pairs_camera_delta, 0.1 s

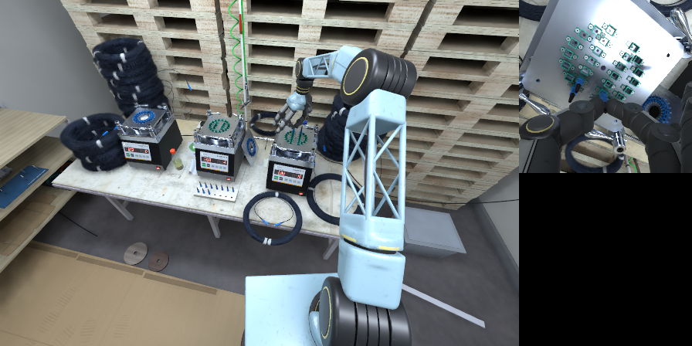R 180 -248 1072, -7 67 74, -96 16 -23, 0, tips 0 -13 175, 30 102 174, 0 9 178, -30 96 176. Base. Head -2 50. Camera 989, 0 -65 -76

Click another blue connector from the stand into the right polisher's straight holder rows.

position x=+0 y=+1 z=+1 thumb thumb_x=+0 thumb_y=+10 thumb_z=-4 index index_x=+0 index_y=+7 index_z=-5 middle middle_x=+0 middle_y=-16 middle_z=-8 ring ring_x=+0 ring_y=+0 ring_z=+0 | base forward=+0 left=+0 turn_left=+0.0
